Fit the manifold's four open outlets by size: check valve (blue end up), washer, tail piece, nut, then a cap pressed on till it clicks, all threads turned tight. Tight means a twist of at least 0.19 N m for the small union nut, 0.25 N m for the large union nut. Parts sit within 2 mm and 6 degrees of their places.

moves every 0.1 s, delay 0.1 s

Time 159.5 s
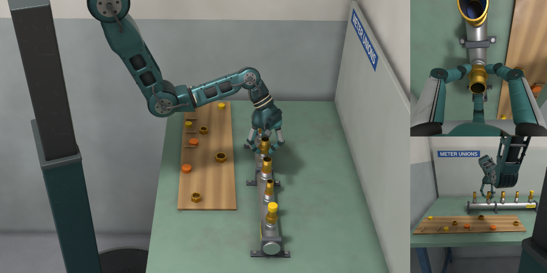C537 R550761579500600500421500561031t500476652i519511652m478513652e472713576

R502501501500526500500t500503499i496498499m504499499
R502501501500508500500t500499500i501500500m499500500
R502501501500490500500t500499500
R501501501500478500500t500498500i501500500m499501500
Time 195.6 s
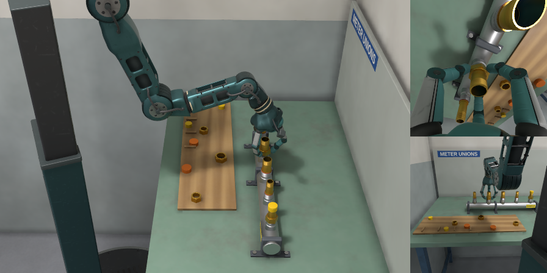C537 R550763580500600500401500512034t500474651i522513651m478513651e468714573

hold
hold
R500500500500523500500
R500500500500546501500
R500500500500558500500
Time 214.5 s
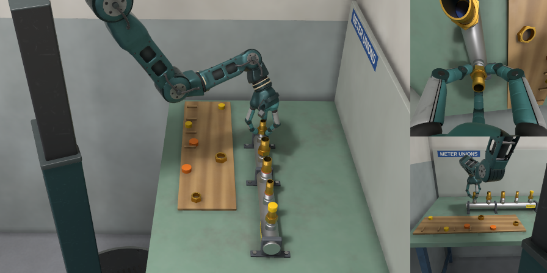C537 R551761605500600500422500563029t500477652i520512652m480511653e478709587

R500499500500455500500t500494500i505503500m494503500
R500499499501458499500t500499500i498499500m500500499
R501499499501468499500t500501500m501500500
R501499499500484500500t500501500m501500500
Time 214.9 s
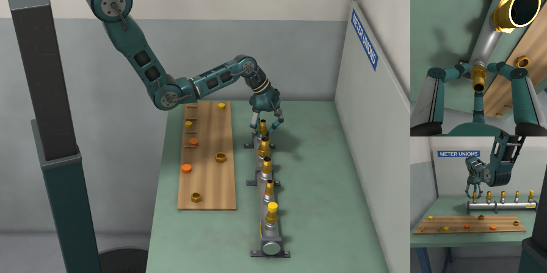C537 R551761605499600500401500514039t500472652i524514652m476514653e472712582

R500499500500514501500t500499500i496498500
R499500500500542500500i496498500
R500500501500556500500i496498500
R501499501499559500500t500502499i498499499m502499499
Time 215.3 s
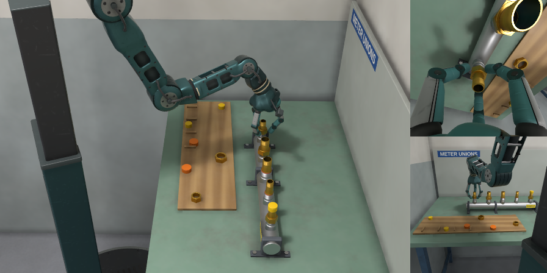C537 R551761604499600500401499510034t500473652i520511652m477513652e473712582

R501499501499559500500t500506498i493496496m507496497
R501499500499552500500t500508498i492495496m509495497
R501499500499519500500t500503499i496498498m504497499
R501499500499481500500t500497501i503502500m498501501
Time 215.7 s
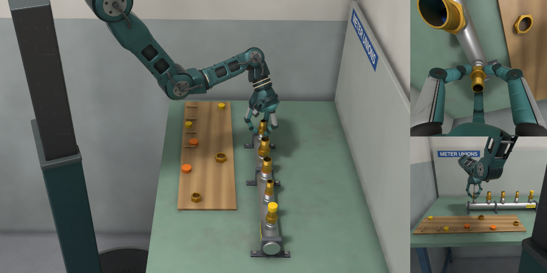C537 R550761605500600501446499584027t500477651i518510651m481511651e482706589

R501499500500455500500t500494501i507504500m494503501
R500500499500445500500t500494501i507504500m494504501
R500500499500442500500t500497501i505503501
R500500499500444499500t500502501i498499501m502499501
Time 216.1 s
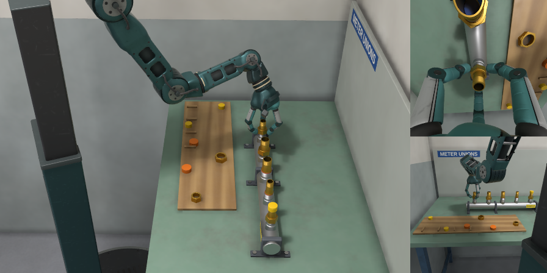C537 R551761605499600500413499550038t500472652i523514652m477513652e476710586

R501500499500459499500t500505500
R500501499500480499500t500506500i496497500m504498500
R499501500500512500500t500506500i495497500m505497500
R499501500500541501500t500505500i495497500m505497500
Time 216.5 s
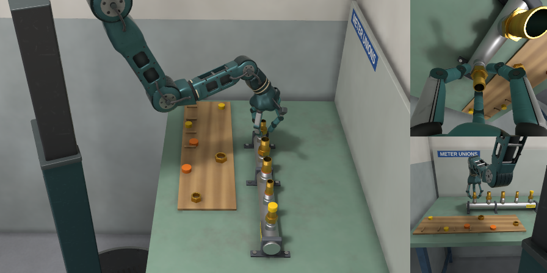C537 R551761605500600500400500494033t500476653i522513653m478513653e472712581

R500500501500556500500t500501500i495497500m505497500
R500500500500559500500t500503499i498499499m503498499
R500500500500559500500t500507497i493496496m507496496
R501500500499552500500
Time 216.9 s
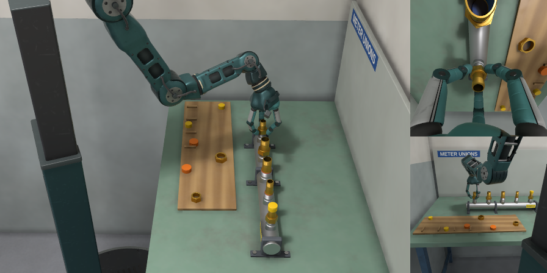C537 R550761605500600500419499558028t500477653i519511653m481511654e477709586

R501499500499518500500t500502499i498499499m502499499
R500499500500480500500t500498501i501501501m499500501
R500499500501454500500t500497501i501501501m498501501
R499499500501445500500t500497500i502501500m498501500
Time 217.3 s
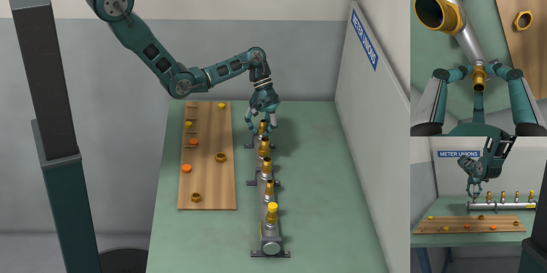C537 R551761605500600500439500579028t500478653i520511653m481511653e481707589

R500500499500442499500t500497500i502501500m497502500
R501500499500444499500t500503499i495497499m502499499
R501500500500459499500t500503499m502499499
R501500500500480499500i494497499
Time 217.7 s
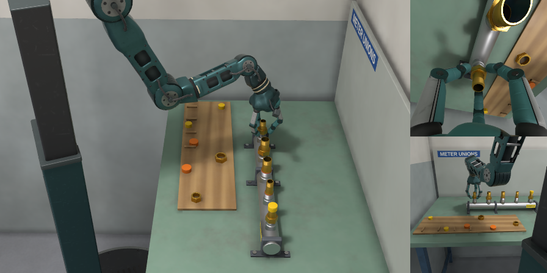C537 R550761605499600500401499511032t500475653i521512653m479512653e473712582

R500500500500512500500t500504498i495497497m505497498
R500501500500541501500t500508497i491495495m510494496
R500501501500556500500t500510496i487493493m514492494
R500500501500559500500t500509497i489494495m511493495
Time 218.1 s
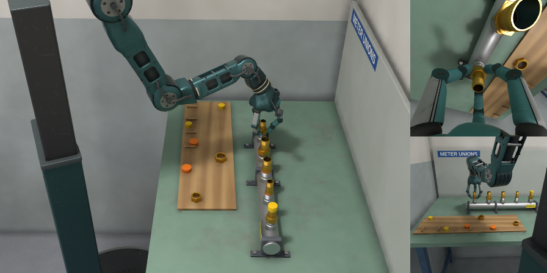C537 R550761604499600500402499520026t500478652i518510652m481511652e473711583

R500500501500559500500t500509496i488493494m512493494
R501499500499553500500t500507498i491495496m509495496
R501499500499519500500t500502499i497498499m503498499
R501499500499480500500t500499500i501500500m499500500
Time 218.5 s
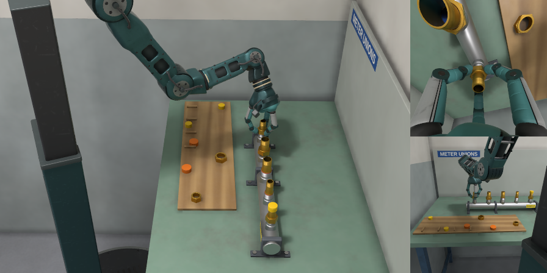C537 R550761604500600501446499584025t500479652i518510652m481511652e482706589

R500500500500455500500t500498500m499501500
R499500499500445500500t500498500i501500499m498501500
R499500499500442500500t500498500i501501499m497502500
R500500499500445500500t500502499i497498499m502499499
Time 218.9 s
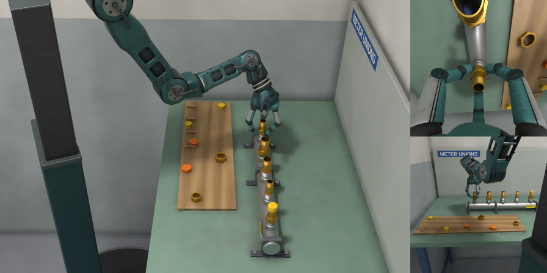C537 R550761605499600500413499549030t500476652i520512653m480512653e476710585

R501500500500459499500t500507498i492495497m508495497
R501500500500476499500t500510497i487493495m513493495
R500500500500489500500t500509496i487492494m513492494
Rt500508497
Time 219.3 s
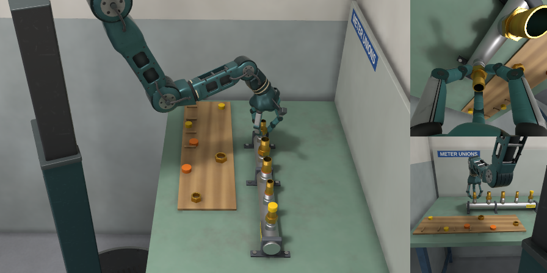C537 R551761605500600500400500492027t500478652i519511652m481511652e472712580

Rt500504498i491495496m508496496
Rm508496497
R500500500500504500500
R500500500500523500500
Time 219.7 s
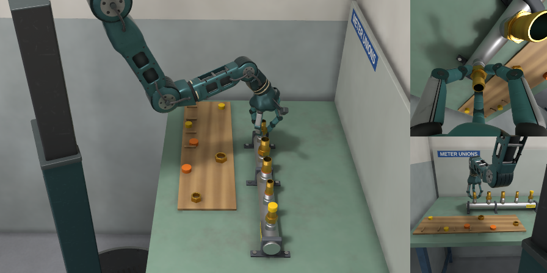C537 R551761605500600500401500489026t500478651i519511652m482511652e472712580

R500500500500544500500
R500500500500556500500
R500500500499559500500t500506498i490495496m509495496
R500500500499559500500t500507497i489494495m511494495
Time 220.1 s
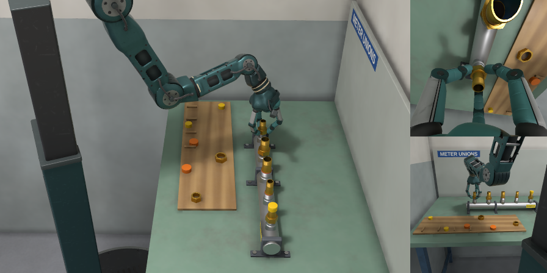C537 R550761605500600500405499530027t500478651i519511652m481511652e475711584

R501500500499552500500t500506498i491495496m509495496
R501500500500518500500t500502499i497498499m503498499
R500500500500480500500t500499500i501500500m499500500
R500500499501455500500t500498500i501501500m498501500
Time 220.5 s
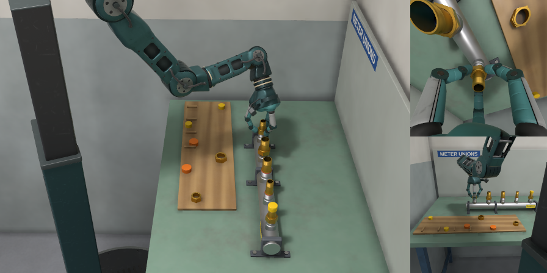C537 R551761605500600500449500586027t500478651i519511652m482511652e483705590

R500500499500445500500t500498500i502501500m498501500
R500500500500442500500t500497500i502501500m498501500
R500500500500444499500t500501501i500500501
R501499500501459499500t500501500i497498499m503498499
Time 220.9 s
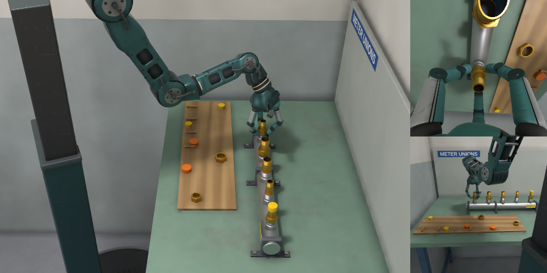C537 R550761605499600499405499531033t500475652i522512652m479512652e474711584

R501499499501479499500t500505498i492495496m508496497
R500500500500512500500t500508497i487493494m512493495
R499501500500541500500t500508497m512493495
R500500501500556500500
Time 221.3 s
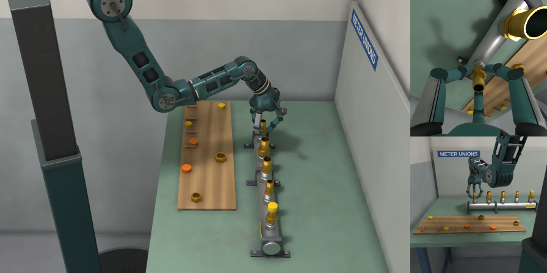C537 R551761604500600500400500501026t500478651i518511651m481511651e472712581

R500500500500559500500
R500500500500559500500i489494495
R500500500499552500500t500505498i492495496m508495496
R500500500499518500500t500502500i497498499m503498499
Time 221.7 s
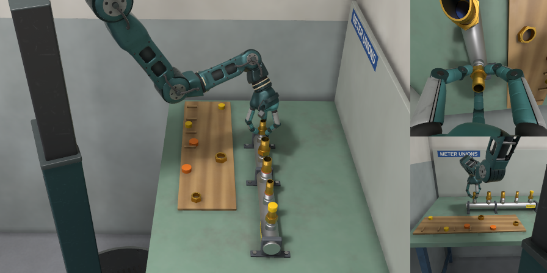C537 R551761604500600501432499574026t500479651i518510651m481511652e479708588

R500500500500480500500t500499500i501500500m499500500
R500500500500455501500t500498500i501501500
R500500500500445500500t500498500i501501500m498501500
R500499500500441500500t500498500i502501500m498501500
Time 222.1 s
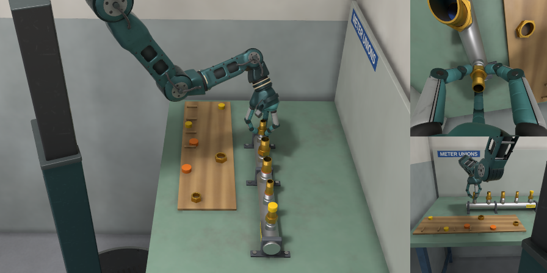C537 R551761605499600500425499567029t500477651i520511652m480511652e479708587

R500500499500444499500t500499501i499500500m501499500
R501500499500459499500t500504499i494497498m507496498
R501500500501480499500t500508497i489493495m511493495
R500500500500512500500t500508497i488493495m512493495
